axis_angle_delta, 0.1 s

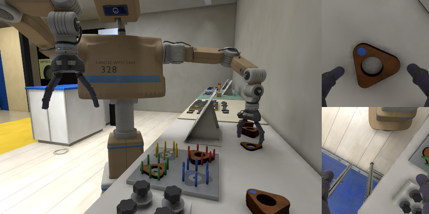R 375 -162 267, 0 0 -100, 0 100 0, 126, tips 0 -74 146, 0 74 147. L 235 597 47, 0 0 -100, -96 -27 0, 100, tips 0 59 146, 0 -58 147. Base. Camera 984 -7 352, -96 21 -17, 21 98 0

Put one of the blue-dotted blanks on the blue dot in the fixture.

right position: 0.0 0.0 0.0; thumb: 0.0 0.0 0.0; index: 0.0 0.0 0.0
left position: -0.8 0.9 -0.3; rotation: -0.03 0.03 1.00 2.0; thumb: 0.0 0.0 0.0; index: 0.0 0.0 0.0
base: 0.0 0.0 0.0
